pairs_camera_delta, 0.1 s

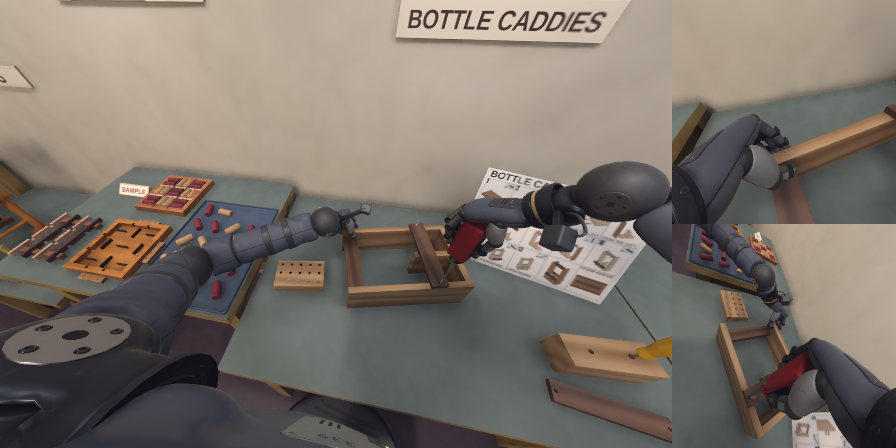R 265 44 464, 0 68 73, -66 -55 51, 36, tips 15 21 124, 21 73 125, 4 71 125, -13 69 121, -27 68 109. L 62 29 747, 42 59 68, 6 73 -68, 13, tips 16 -30 124, 21 -58 125, 5 -59 125, -12 -59 121, -28 -58 110. Base. Head 20 47. Camera 652, 0 -68 -73

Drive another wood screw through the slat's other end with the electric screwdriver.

R: position x=+0 y=+2 z=+1 rotation rx=-0.3 ry=-0.1 rz=+0.1 grip=-15 thumb thumb_x=+3 thumb_y=+35 thumb_z=-12 index index_x=+0 index_y=-21 index_z=-6 middle middle_x=+0 middle_y=-11 middle_z=-4 ring ring_x=+1 ring_y=-6 ring_z=-2 little little_x=+0 little_y=+0 little_z=+0 | L: position x=+0 y=+0 z=+0 rotation rx=-0.1 ry=-0.1 rz=-0.1 grip=-13 thumb thumb_x=+2 thumb_y=-16 thumb_z=-5 index index_x=-1 index_y=+7 index_z=-2 middle middle_x=-1 middle_y=+4 middle_z=-2 ring ring_x=+0 ring_y=+2 ring_z=-1 little little_x=+1 little_y=+1 little_z=-1 | base forward=+0 left=+0 turn_left=+0.0
